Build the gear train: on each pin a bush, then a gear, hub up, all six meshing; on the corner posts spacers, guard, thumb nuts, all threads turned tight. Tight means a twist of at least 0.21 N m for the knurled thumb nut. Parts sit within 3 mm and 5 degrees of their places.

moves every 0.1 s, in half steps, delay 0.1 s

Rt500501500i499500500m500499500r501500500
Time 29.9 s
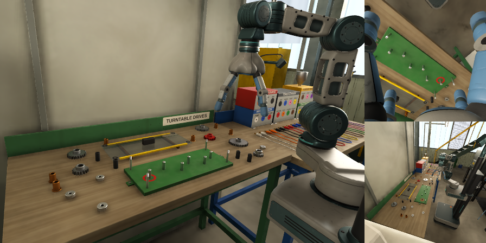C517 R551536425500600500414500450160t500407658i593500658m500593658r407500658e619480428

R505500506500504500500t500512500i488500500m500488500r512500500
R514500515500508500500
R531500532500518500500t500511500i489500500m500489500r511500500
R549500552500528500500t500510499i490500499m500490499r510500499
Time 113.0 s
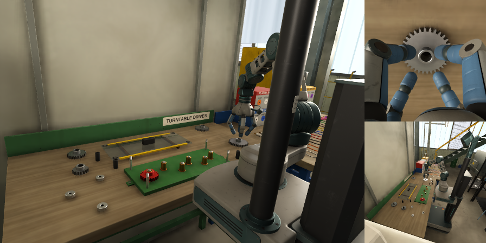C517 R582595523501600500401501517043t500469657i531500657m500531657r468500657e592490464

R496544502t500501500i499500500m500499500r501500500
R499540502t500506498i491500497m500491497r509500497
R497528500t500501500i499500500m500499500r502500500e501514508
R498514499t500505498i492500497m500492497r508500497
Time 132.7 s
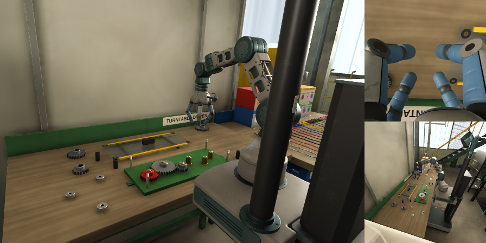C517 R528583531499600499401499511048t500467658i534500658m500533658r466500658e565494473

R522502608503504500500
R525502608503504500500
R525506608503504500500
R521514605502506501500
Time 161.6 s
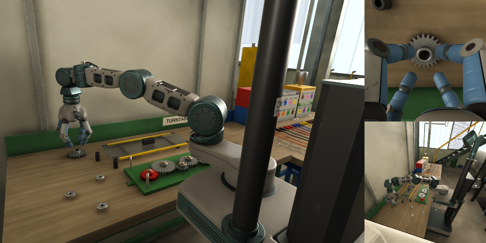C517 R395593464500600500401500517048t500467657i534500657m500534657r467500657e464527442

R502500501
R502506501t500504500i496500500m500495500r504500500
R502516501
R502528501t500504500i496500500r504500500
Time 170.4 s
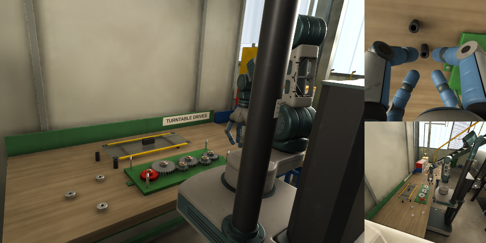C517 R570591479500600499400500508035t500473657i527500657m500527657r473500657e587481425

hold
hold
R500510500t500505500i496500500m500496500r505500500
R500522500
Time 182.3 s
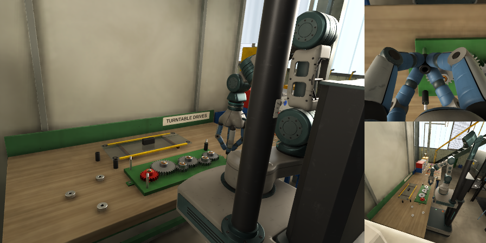C517 R554591461498600500402498518012t500485657i515500657m500516657r484500657e590481414

R499544502
R500528500
hold
hold
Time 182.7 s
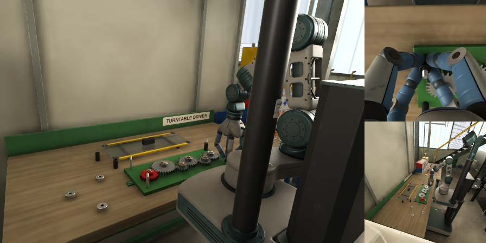C517 R554598461497600500402497518012t500485657i515500657m500516657r484500657e586482419

R499500502
hold
Rt500508496i487500494m499486493r514500493
R500500500500498500500t500503499i496500498m500495498r505500498
Rt500499500i501500500m500501500r499500500
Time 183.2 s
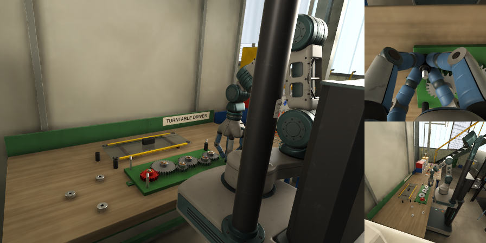C517 R554599461497600501402497517012t500485657i515500657m500516657r484500657e585482419

Rt500497500i503500500m500503500r497500500
R500496500t500495500i505500500m500505500r495500500
R500484500t500491499i509500499m500508499r491500499
R498466499t500492500i508500500r493500500
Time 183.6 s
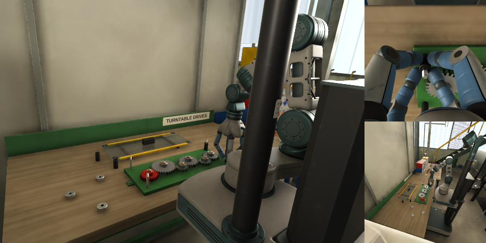C517 R554598461497600501401497517020t500481657i519500658m500520658r480500657e586482419

R483442496t500495500i505500500m500504500r496500500
R463428494t500496500i504500500m500504500r497500500
R431440491t500498500i503500500
R403466485m500502500r498500500
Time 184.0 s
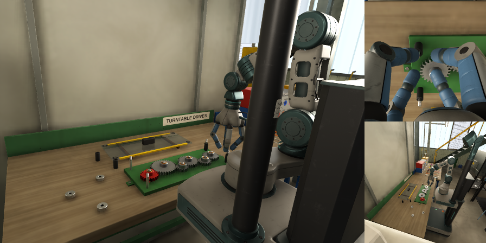C517 R549586460497600501401497517034t500473657i526500657m500526657r474500657e589481414

R385486483e452504540
R382496480e438508542
R383500479500500500500
R383500482500500500500
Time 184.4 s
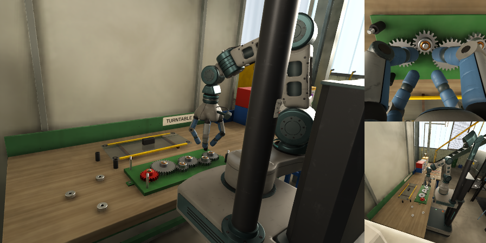C517 R526583456498600501401498517036t500473657i528500657m500527657r473500657e581482420

R382500483
R383500482
R383500482
R383500482500500500500
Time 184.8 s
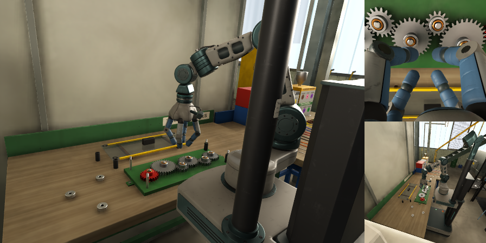C517 R502583452499600501401499517036t500473657i528500657m500527657r473500657e565484429

R383500482e411528523
R383500482e410534517
R385500483
R383500482
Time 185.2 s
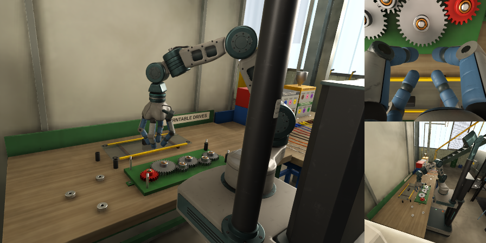C517 R478583448500600501401500517036t500473657i528500657m500527657r473500657e546490434

R383504482
R386508481500500500500
R394520484
R405534485
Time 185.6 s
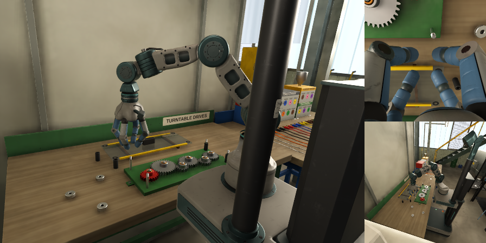C517 R454584444500600500401500517036t500473657i528500657m500527657r473500657e525497437

R438538491e444542500
R472534495e474528499
R494520501
hold
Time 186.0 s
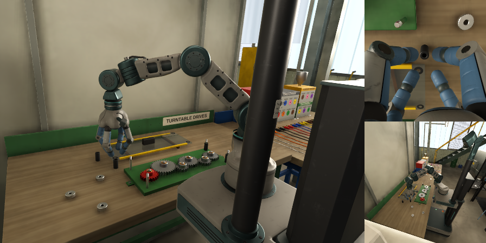C517 R443591442500600500401500517036t500473657i528500657m500527657r473500657e512506438

hold
hold
R503510500t500504500i495500500m500495500r504500500
R503524500
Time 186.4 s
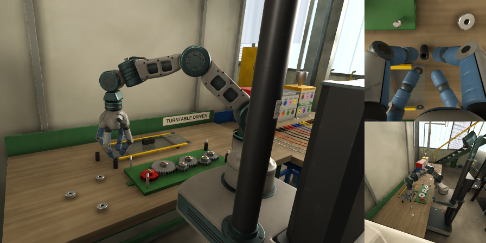C517 R443591443500600501401499517036t500473657i528500657m500527657r473500657e512506438

R502538501498500499500t500504500
R503544502t500501500i499500500m500499500r501500500
R500538503t500504499i494500498m500494498r506500498
R502526501t500502500i498500500m500499500r502500500
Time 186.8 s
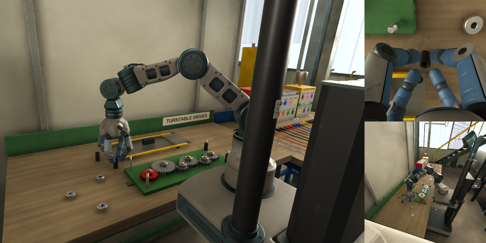C517 R443599443500600500401500517027t500477657i523500657m500523657r476500657e510508438

R500512500t500503499i494500498m500494498r505500498
Rt500499501i501500501m500501501r498500501
Rt500503499i495500498m500494498r505500498
Rt500503501i498500501m500498501r501500502
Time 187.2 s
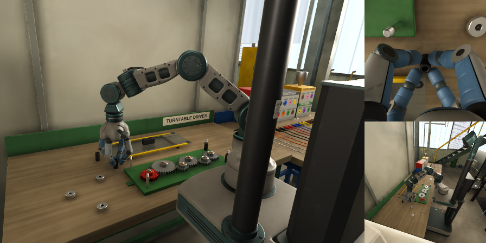C517 R443602443500600500401500517021t500479657i519500656m500519656r480500656e510509438

Ri497500501m500497501r502500501
Rt500503501m500498502r501500502
Rt500505500i496500500m500496500r504500500
Rt500501500i495500500m500498500r505500500
R500502500t500502498i497500498m500496498r503500498
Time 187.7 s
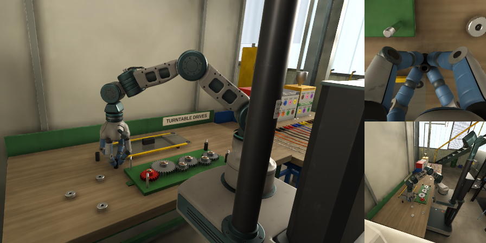C517 R443601443500600500401500517014t500483658i516500658m500516658r482500658e510509438

Rt500507496i490500495m500489494r510500495
Rt500512494i484500491m500483491r516500491
Rt500512494i482500490m500482490r518500490
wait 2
R500484500
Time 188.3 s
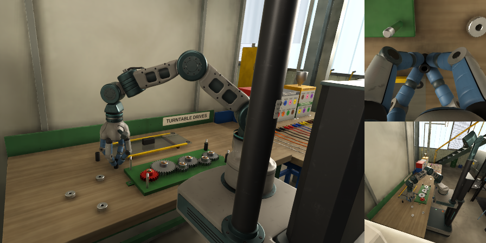C517 R443602443500600500401500517012t500484657i515500657m500515657r483500657e510509438

R500464500
R504434498
R509412491
R531412470
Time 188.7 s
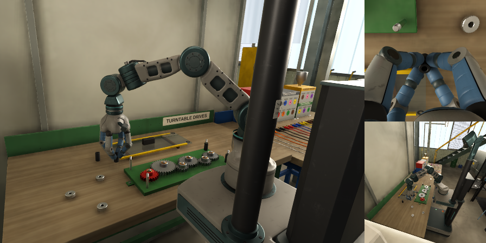C517 R444592442500600500401500517012t500484657i515500657m500515657r483500657e511506438

R555430446498500499500
R573456427e572462467
R581476420e574466464
R583490417e574466464
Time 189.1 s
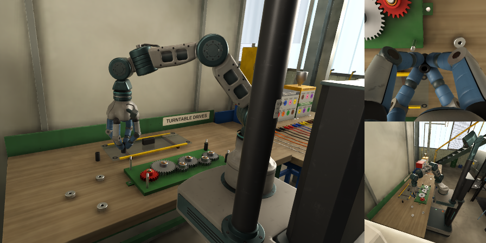C517 R455580431500600499401500517012t500484657i515500657m500515657r483500657e523497434

R581492415498500499500e567462471
R579494419e559458483
R573494427e548460495
R555496446e532472500
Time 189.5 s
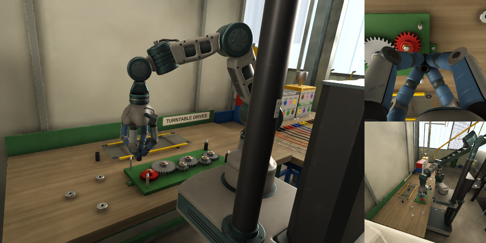C517 R472578414499600499401500517012t500484657i515500657m500515657r483500657e538489427

R535498464e518482503
R517500483
R505500493
hold
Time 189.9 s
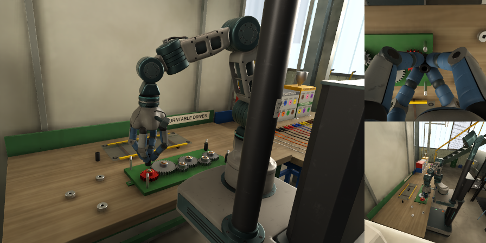C517 R479578408500600499401500517012t500484657i515500657m500515657r483500657e543485428

hold
hold
R498512499
R498526499e485500504
R497536498e480500503
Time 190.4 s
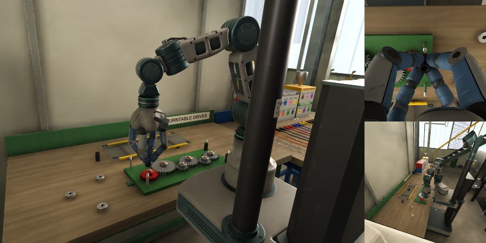C517 R479579407500600499401500517012t500484657i515500657m500515657r483500657e542485427

R496538499499500502500
R498536499
R503536500
R500546500
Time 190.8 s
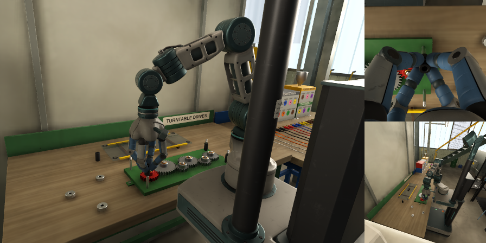C517 R478587407500600498401500517012t500484657i515500657m500515657r484500657e538485427

R500556500
R498552499
R498538499
R498518499
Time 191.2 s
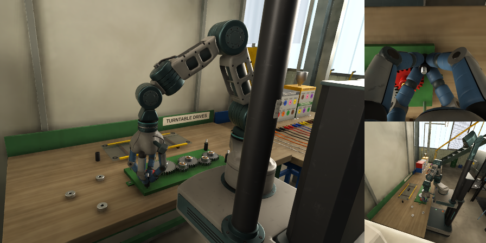C517 R478597407500600499401500517012t500484657i515500657m500515657r483500657e533488426

R498506499
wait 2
R498500499500498500500t500505498i491500496m500491496r509500496
Rt500501500i501500500m500501500r501500500
Rt500498500i502500500m500502500r498500500
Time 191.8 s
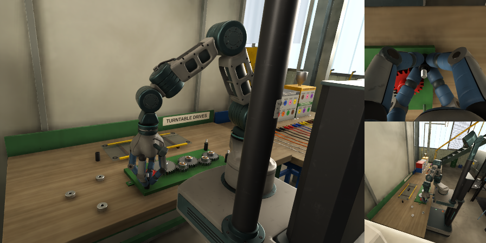C517 R478598407500600499401500517012t500484657i515500657m500515657r483500657e532488426

R498496499t500496500i504500500m500504500r496500500
R498484499500502500500t500492500i508500500m500509500r492500500
R497468500t500492500i508500500m500509500r492500500
R489444512t500495500m500506500r495500500
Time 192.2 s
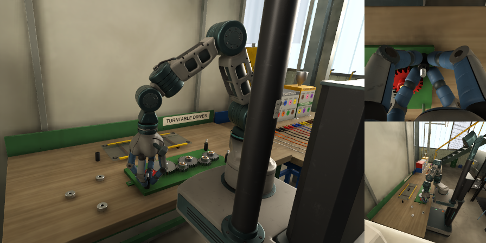C517 R478597407500600498401500517020t500479657i519500657m500519657r479500657e533488426

R474428523t500496500i505500500m500505500r496500500
R448440546t500498500r498500500
R426466563
R413488576
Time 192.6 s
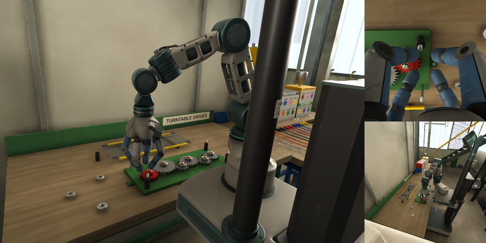C517 R473585412499600498401500517034t500473657i526500657m500526657r473500657e535486429

R410496576i501500500
R410500576e426534521
R411502574e425538523
R411502574502500501500e424538525
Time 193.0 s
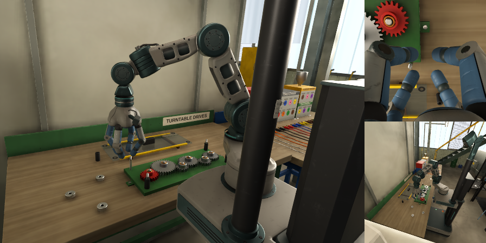C517 R454583427500600498401501517036t500473657i527500657m500527657r473500657e521491433

R411502574e426534526
R410504576e422540528
R411508574e422546528
R418522567
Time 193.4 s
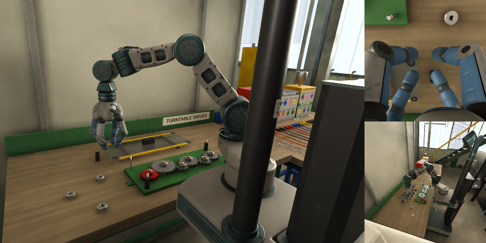C517 R436583443501600498401501517036t500473657i527500657m500527657r473500657e505499439

R430536558503500502500
R454538538
R477534518
R494520505
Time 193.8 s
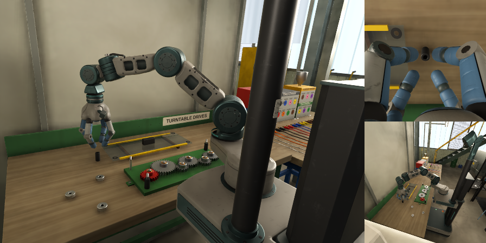C517 R421589455501600499401501517036t500473657i527500657m500527657r473500657e491508443

hold
hold
R501500498500500500500
hold
